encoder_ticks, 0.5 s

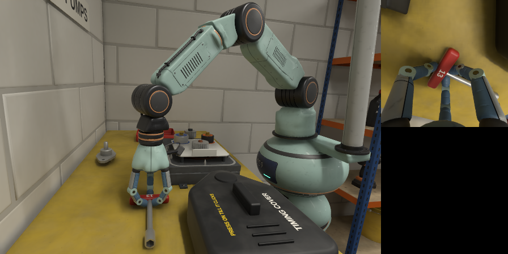R joints -24 49 78 -4 47 -64, 536 247 865, 0 0 -100, 0 100 0, 21, tips 0 -23 146, 11 11 143, -13 11 144. Torso joints 296. Base. Camera 542 748 1161, -19 -96 -21, -98 19 5
1775,2608,2937,2007,2578,1323,21,0,-23,146,11,11,143,-13,11,144,296,0,0,2048

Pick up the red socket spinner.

1774,2583,2941,2009,2599,1322,6,0,-1,135,0,-8,134,0,-7,134,296,0,0,2048
